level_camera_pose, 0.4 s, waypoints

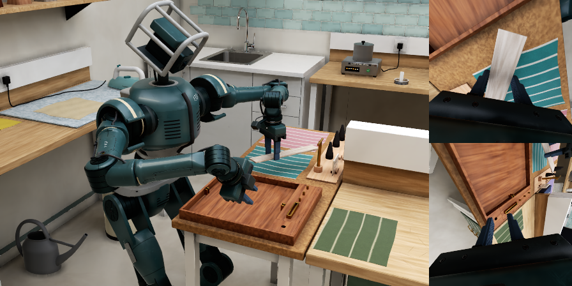R 98 616 1188, 44 72 53, 33 -68 65, 30. L 211 684 1638, 3 100 -1, -43 2 90, 47. Base. Camera 1642, 0 36 93, 100 0 0
R525654547544572553533432565030 L553671660503600499457502590047 B500500500

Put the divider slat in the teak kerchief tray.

R538649565548548573514413548030 L529661636500598479483521596037
